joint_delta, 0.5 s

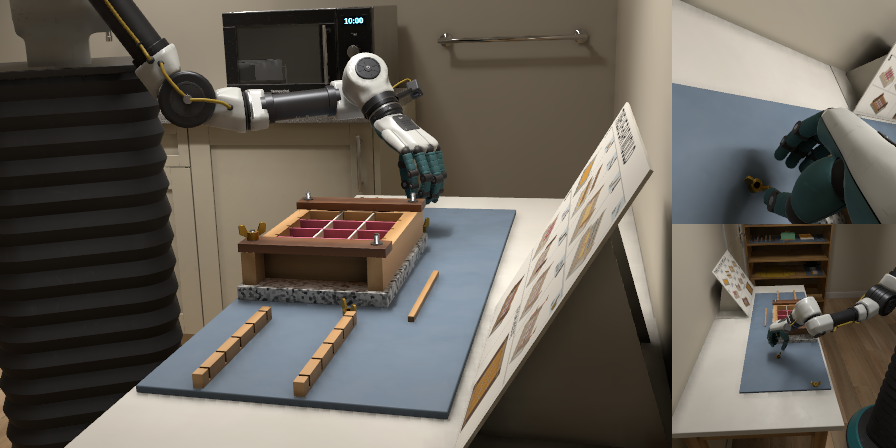R joints 25 7 67 -30 -74 66, 542 -389 74, 2 -5 -100, 43 -90 6, 29, tips 15 25 124, 21 69 125, 4 69 125, -13 70 121, -27 72 109. Torso joints 454. Base. Camera 47 -1747 387, 24 94 -24, 97 -26 -4

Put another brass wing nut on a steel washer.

R488501458501563504492t500504500i500496500m500496500r500495500l500496500 B500500500
